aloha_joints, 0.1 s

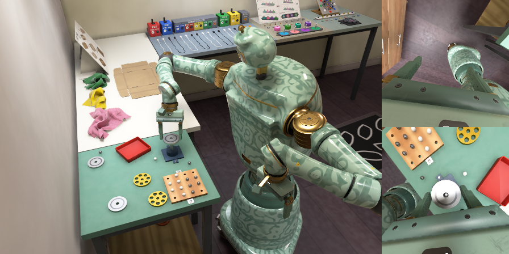R joints 105 66 -88 137 112 -87 42, 421 -197 102, 18 26 -95, 82 -57 0, 71. L joints 87 84 -58 144 151 -128 107, 313 319 136, -9 0 -100, 0 -100 0, 110. Torso joints 213. Base. Camera 843 780 924, -38 -71 -59, -87 50 -4
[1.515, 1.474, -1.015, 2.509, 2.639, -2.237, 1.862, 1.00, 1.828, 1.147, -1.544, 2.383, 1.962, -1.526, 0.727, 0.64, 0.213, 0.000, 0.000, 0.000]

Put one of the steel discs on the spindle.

[1.515, 1.475, -1.015, 2.510, 2.639, -2.236, 1.861, 1.00, 1.793, 1.150, -1.554, 2.385, 1.913, -1.503, 0.717, 0.56, 0.213, 0.000, 0.000, 0.000]
